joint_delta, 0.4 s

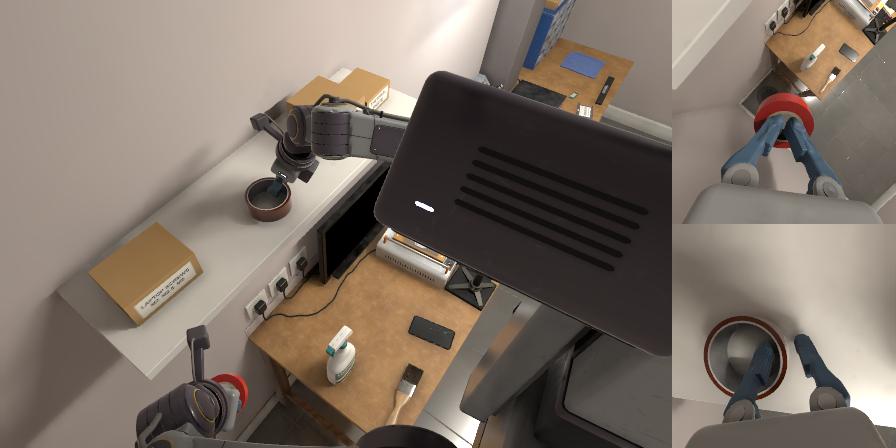R joints 135 10 38 57 53 -44 135, 563 -199 750, 42 6 -91, 14 -99 0, 24. L joints 158 -8 -21 99 -56 -41 139, 423 168 723, 19 -36 -91, -93 -35 -5, 2. Torso joints 837. Base. Camera 189 248 1366, 30 -53 -79, -88 -48 -1

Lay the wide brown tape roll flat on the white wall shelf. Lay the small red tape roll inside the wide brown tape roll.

R511486485476507468490501 L503513495488496483501503
